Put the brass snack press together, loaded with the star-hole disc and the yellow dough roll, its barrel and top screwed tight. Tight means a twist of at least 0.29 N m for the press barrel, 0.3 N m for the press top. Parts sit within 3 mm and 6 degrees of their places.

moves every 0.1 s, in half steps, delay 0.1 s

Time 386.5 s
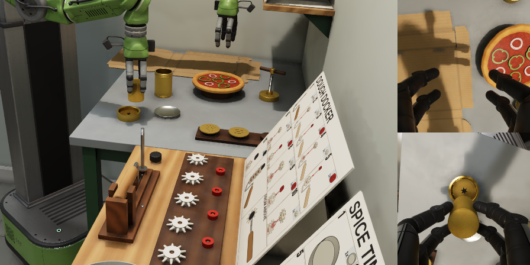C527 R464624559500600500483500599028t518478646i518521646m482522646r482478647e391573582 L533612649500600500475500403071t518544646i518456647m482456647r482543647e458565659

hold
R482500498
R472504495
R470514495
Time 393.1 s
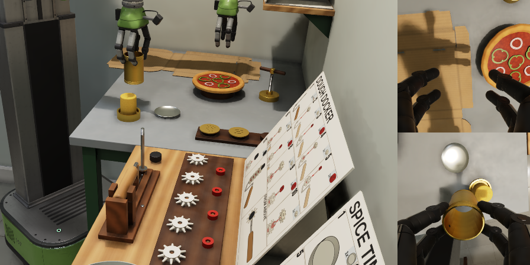C527 R460606568501600501473501404039t519472646i518527646m482529646r482471646e385559585 L533612649500600500475500403071t518544646i518456647m482456647r482543647e459567659

R470498457498454502500
R486498481498476502500
hold
R498498500500498500500t499515496m500477493r500525492
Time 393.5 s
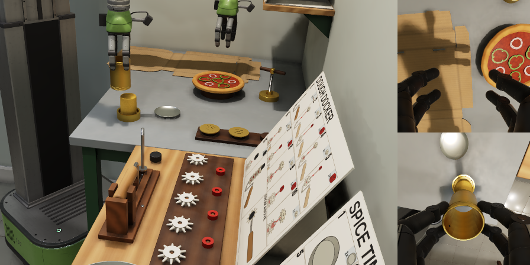C527 R453607558500600500511500401039t519472646i518527646m482529646r482471646e382558584 L533612649500600500475500403071t518544646i518456647m482456647r482543647e459567659

hold
hold
R508496503500498500500
R522498504500496500500
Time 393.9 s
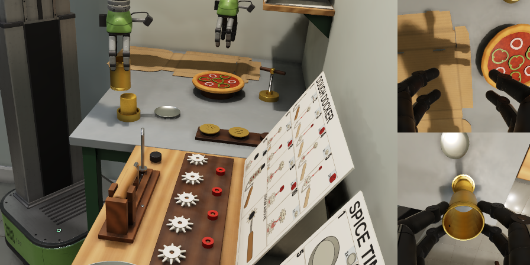C527 R453607558500600500512500401039t519472646i518527646m482529646r482471646e382558584 L533612649500600500475500403071t518544646i518456647m482456647r482543647e459567659

R526504505500492500500
R520514504500488500500
R510526503500486500500
R500536502500486498500
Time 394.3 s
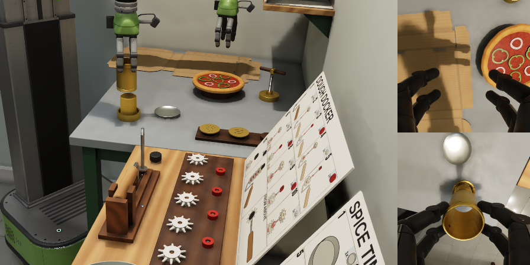C527 R458608558499600500518500402039t519472646i518527646m482529646r482471646e386558583 L533612649500600500475500403071t518544646i518456647m482456647r482543647e459567659

R496540500500488498500
R494540499500490498500
R496542500
R498542500
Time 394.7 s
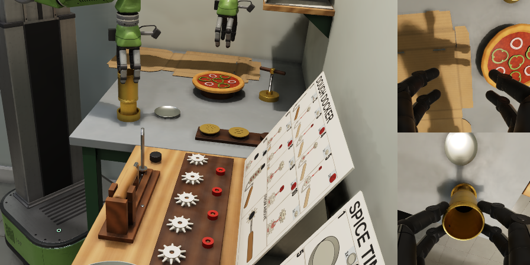C527 R459617559500600500527501404039t519472646i518527646m482529646r482471646e386562583 L533612649500600500475500403071t518544646i518456647m482456647r482543647e459567659

R498538500
R498534500498498500500
R496524502
R496510502
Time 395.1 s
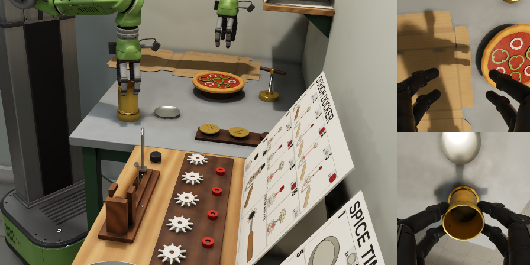C527 R459626558499600500528500404039t519472646i518527646m482529646r482471646e386566583 L533612649500600500475500403071t518544646i518456647m482456647r482543647e459567659

hold
hold
hold
R496508500500530500500 L498498500
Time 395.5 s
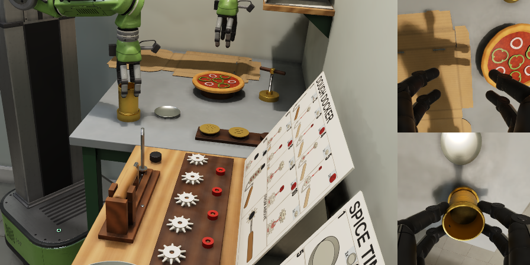C527 R459627559500600500528500404039t519472646i518527646m482529646r482471646e386566583 L533612649500600500475500403071t518544646i518456647m482456647r482543647e459567659

R496508500500564500500
R496508500500592500500
R496508500500610500500
R496508502500620500500
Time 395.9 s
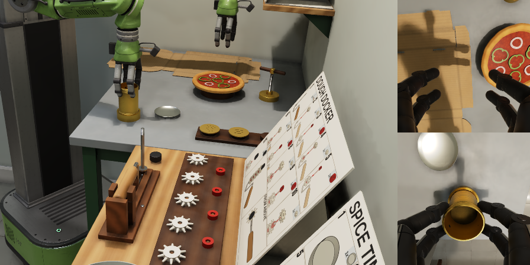C527 R459627558500600500479500402039t519472646i518527646m482529646r482471646e386568583 L533612649500600500475500403071t518544646i518456647m482456647r482543647e459567659

R496508502500622500500
R496508502502622500500
R498508502502622500500
R498508502500622502500
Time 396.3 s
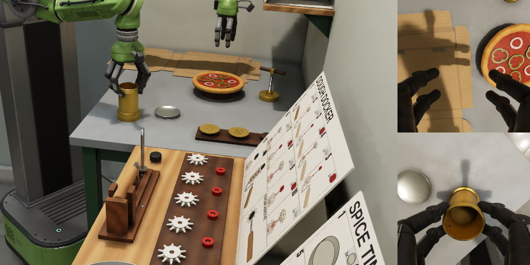C527 R459627558501600500411501455039t519472646i518528646m482529646r482471646e386572583 L533612649500600500475500403071t518544646i518456647m482456647r482543647e459567659

R498508502500620502500
R498508502500620500500
R498508502500620500500i501479494m501477493r501523492
R498508502500622500500
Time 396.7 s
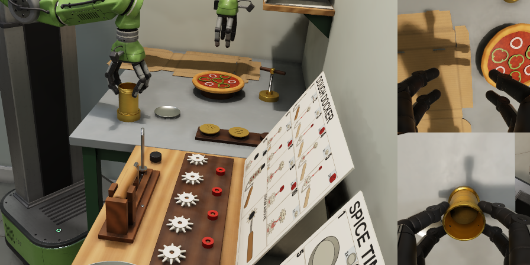C527 R459627558500600500408500540040t519473646i518528646m482529646r482472646e386575583 L533612649500600500475500403071t518544646i518456647m482456647r482543647e459567659

R498508502502622500500
R498508502502620500500
R498508500500620500500
R498508500500620502500
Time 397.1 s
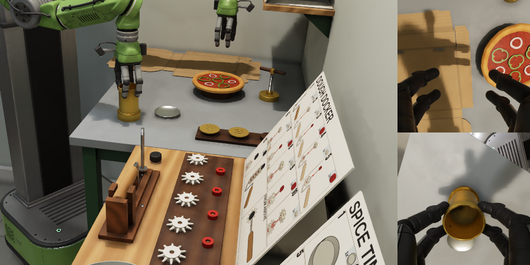C527 R459627559500600500473500596040t519473646i518528646m482529646r482472646e387579583 L533612649500600500475500403071t518544646i518456647m482456647r482543647e459567659

R498508500500622500500
R498508500500622500500i501478494m501476493r501523493
R496508500500620500500
R496508500500620500500
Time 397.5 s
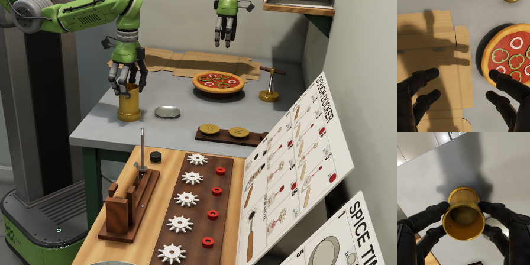C527 R459627559500600500557500582040t519473646i518528646m482529646r482472646e388582582 L533612649500600500475500403071t518544646i518456647m482456647r482543647e459567659

R496508500500620500500
R496508500502622500500i501478494m501476493r501523493
R496508500502622500500i501478494m501476493r501523493
R496508500500620502500i501478494m501476493r501523493
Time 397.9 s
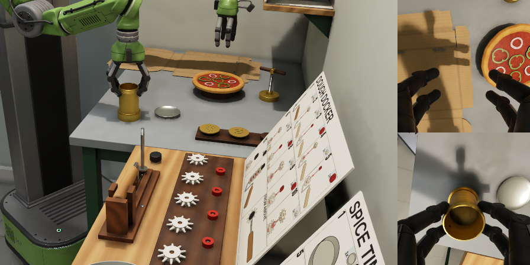C527 R459627559501600500600499507039t519473646i518528646m482529646r482472646e388585582 L533612649500600500475500403071t518544646i518456647m482456647r482543647e459567659

R496508500500620502500i501478494m501477493r501523493
R496508498500622500500i501478494m501476493r501523493
R494508499500618500500i501479494m501477493r501523493
R494508499500602500500i501479494m501477493r501523493
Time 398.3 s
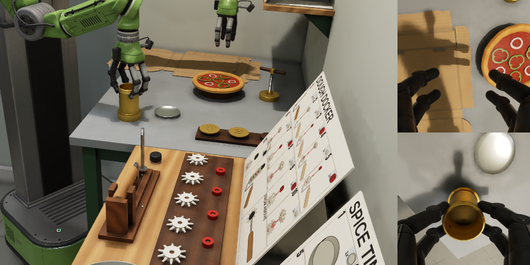C527 R459627559500600500569500428039t519472646i518528646m482529646r482471646e389587582 L533612649500600500475500403071t518544646i518456647m482456647r482543647e459567659

R494508499500580500500t499511497i501484496m501482495r501518495
R494508499500546500500t500504499i500494499m500494499r500506499
R496506500500518502500t500499500i500501500m500501500r500499500
R496504500t500499500i500501500m500501500r500499500
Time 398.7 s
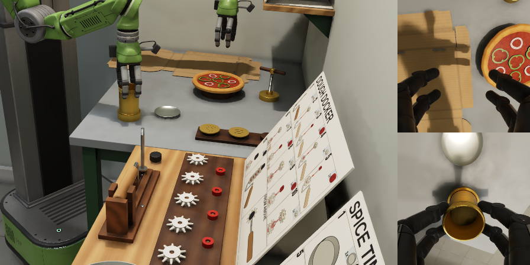C527 R459628559501600500529499404041t519472646i518528646m482530646r482470646e389589582 L533612649500600500475500403071t518544646i518456647m482456647r482543647e459567659

R496502500t500498500i500502500m500501500r500499500
R496498500t500498500i500502500m500502500r500499500
R496496500502494500500t500496500i500505500m500504500r500496500
R496498500500470500500t500495500i500505500m500504500r500495500
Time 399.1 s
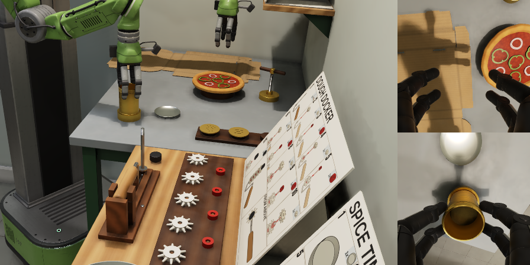C527 R459628559500600500528500404046t519469646i518531646m482532646r482468646e390589582 L533612649500600500475500403071t518544646i518456647m482456647r482543647e459567659

R496498500500440500500
R498498500500410498500t499498501i500502501r500499501
R498500500500392500500
R498500500500384500500
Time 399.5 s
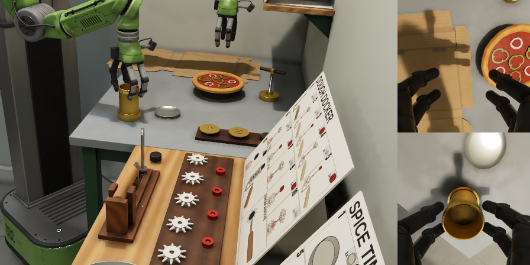C527 R459627558500600500571500430056t519464646i518535646m482535646r482464646e389588582 L533612649500600500475500403071t518544646i518456647m482456647r482543647e459567659

R498498502500380500500m500500501
R496498500500380500500
R496500500500382500500
R498500500500380500500
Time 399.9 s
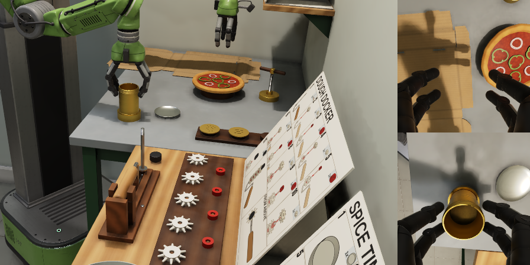C527 R459627559500600500599500510056t518464647i518536647m482535647r482465647e389586582 L533612649500600500475500403071t518544646i518456647m482456647r482543647e459567659

R498498500500380500500
R498498500500380500500
R496500500500380500500
R498498500500380500500
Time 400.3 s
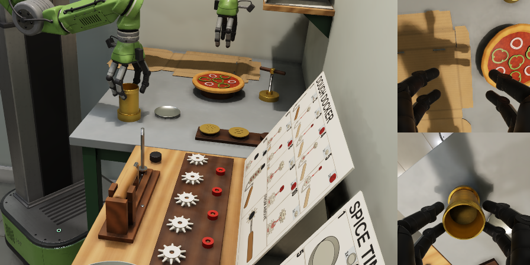C527 R459627558500600500555500584056t518464647i518536647m482535647r482465647e388583582 L533612649500600500475500403071t518544646i518456647m482456647r482543647e459567659

R498498500500382500500
R498498502500382500500
R496500500500382500500
R496500500500380500500
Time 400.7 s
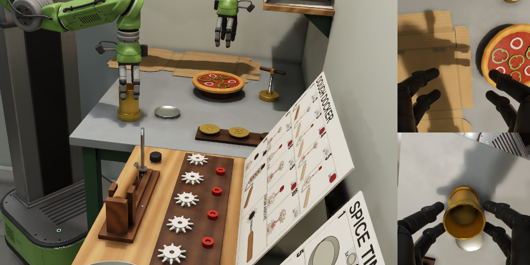C527 R459627559500600500470500596056t518464647i518536647m482535647r482465647e388581582 L533612649500600500475500403071t518544646i518456647m482456647r482543647e459567659

R496500500500380500500
R498498502500380500500
R498498500500382500500
R498498500500382498500
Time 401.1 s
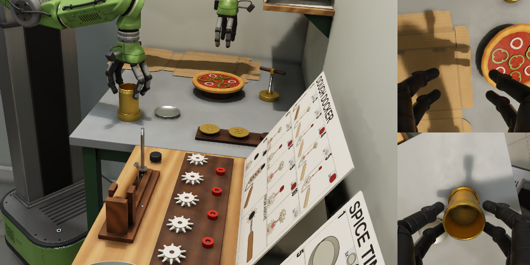C527 R459627559499600500407499537056t518464647i518536647m482535647r482465647e387578583 L533612649500600500475500403071t518544646i518456647m482456647r482543647e459567659

R496500500500382498500
R496500500500382500500
R496498500500382500500
R498498500500380500500
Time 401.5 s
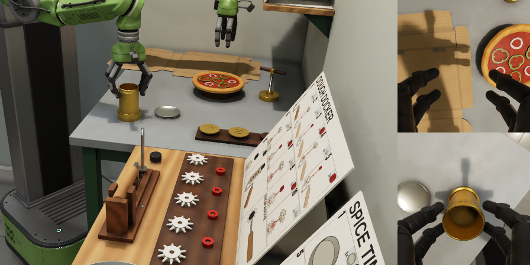C527 R459628559500600500412500453056t518464647i518536647m482535647r482465647e386574583 L533612649500600500475500403071t518544646i518456647m482456647r482543647e459567659

R498500500500380500500
R498500502500380500500
R498498500500384498500
R496498500502400500500
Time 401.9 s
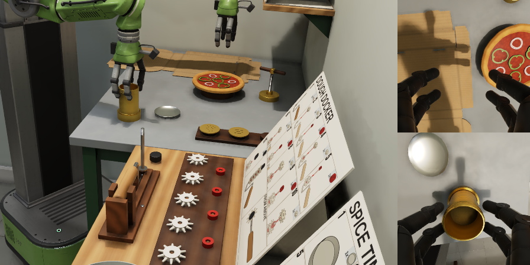C527 R459627559500600500481500402056t518464647i518536647m482535647r482465647e386571583 L533612649500600500475500403071t518544646i518456647m482456647r482543647e459567659

R496500500500422500500t500503500i500497500m500497500r500503500
R498498500500456500500t500505500i500495500m500495500r500505500
R498498500500484500500t500505500i500495500m500495500r500505500
Rt500505500i500495500m500494500r500505500
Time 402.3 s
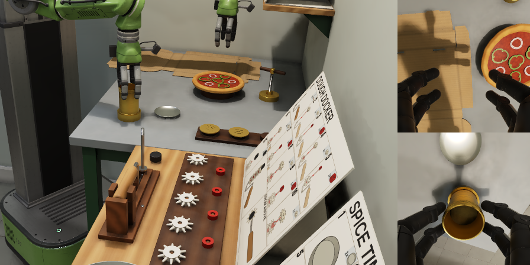C527 R459627559500600500528500404049t518468647i518532647m482532647r482468647e386569583 L533612649500600500475500403071t518544646i518456647m482456647r482543647e459567659

Rt500501500i500498500m500498500r500502500
Rt500511497i500485496m500485496r500516496
Rt500521493i500472490m500471490r500529490
R498500500t500524492i500467487m500466487r500534487
Rt500521493i500471489m500470489r500530489
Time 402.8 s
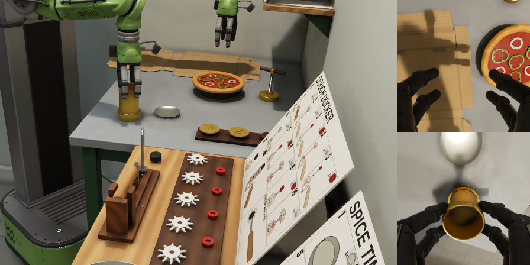C527 R459628559499600500528500404040t519471646i518528646m482528646r482471646e386569583 L533612649500600500475500403071t518544646i518456647m482456647r482543647e459567659

Rt500519494i500474491m500473490r500528490
Rt500517495i500476492m500475491r500526491
Rt500516495i500477492m500476492r500524492
Ri500478493m500477492r500523492
Rt499515496m500478493r500523493
Ri500479494
R498500500500506498500r500522493
R498502500500530498500
R496506500500560500500
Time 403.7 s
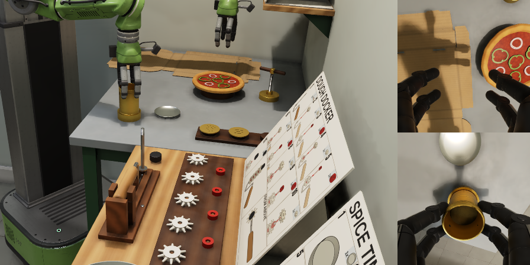C527 R459628559500600500524500403041t519471646i518528646m482528646r482471646e386569583 L533612649500600500475500403071t518544646i518456647m482456647r482543647e459567659

R496508500500590500500
R496510500500610500500
R496510500500620500500
R496508500500622502500
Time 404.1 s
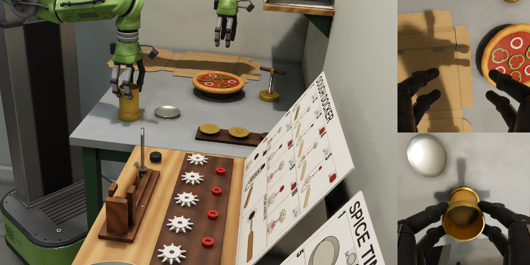C527 R459628559501600500458500409041t519471646i518528646m482528646r482471646e386572583 L533612649500600500475500403071t518544646i518456647m482456647r482543647e459567659

R496508500500620502500
R496510500500620500500e500510500
R496508500500622500500
R496508500500622500500
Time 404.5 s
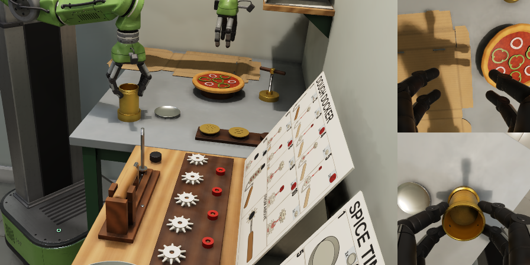C527 R459628559500600500403500476041t519471646i518528646m482528646r482472646e386574583 L533612649500600500475500403071t518544646i518456647m482456647r482543647e459566659

R496508500500620500500
R496508500500620500500
R496508500500620502500
R496508498500620502500
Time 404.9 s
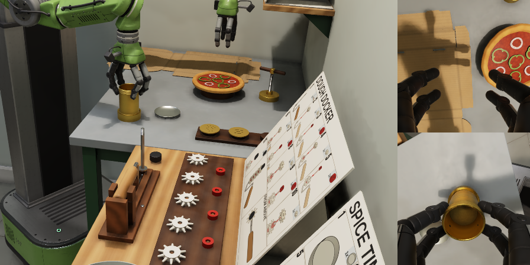C527 R459628559500600500420500560041t519471646i518528646m482528646r482472646e387577583 L533612649500600500475500403071t518544646i518456647m482456647r482543647e459566659

R496508498500620500500
R496508500500620500500
R496510500500620500500
R496510500500622500500
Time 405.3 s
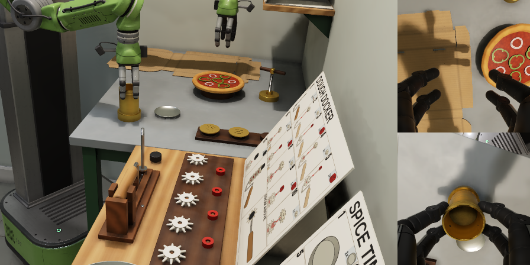C527 R459628559500600500494500600041t519471646i518528646m482528646r482472646e387581583 L533612649500600500475500403071t518544646i518456647m482456647r482543647e459566659

R496510500500622500500t500514496i501479494m501478493r501521494
R496512500502620500500
R496512500502620502500
R494512499502620502500
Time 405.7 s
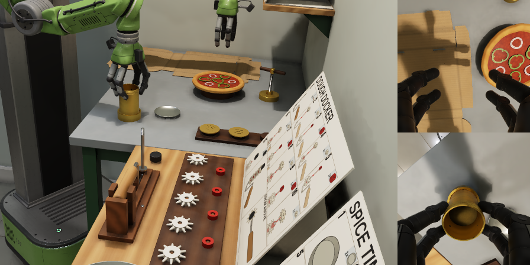C527 R459628559501600500574500567041t519471646i518528646m482528646r482472646e388584582 L533612649500600500475500403071t518544646i518456647m482456647r482543647e459566659

R494512499500620500500t499515496i501479493m501478493r501522493
R494512499500620500500
R494512499500620502500i501479493m501478493r501523493
R494512499502622502500i501478493m501478493r501523493
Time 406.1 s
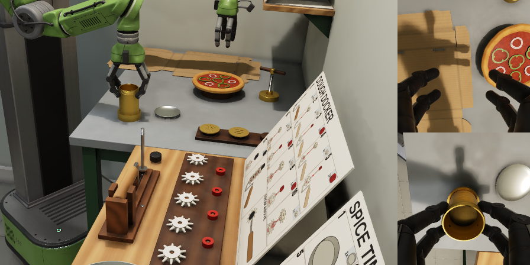C527 R459628559500600500599499486041t519471646i518528646m482528646r482472646e388586582 L533612649500600500475500403071t518544646i518456647m482456647r482543647e459566659

R494512499500622500500t499516495i501478493m501477493r501523493
R494512499500616500500i501478494m501477493r501523493
R494512499500592500500i501478493m501477493r501524493
R494512499500566500500i501478493m501477492r501524492
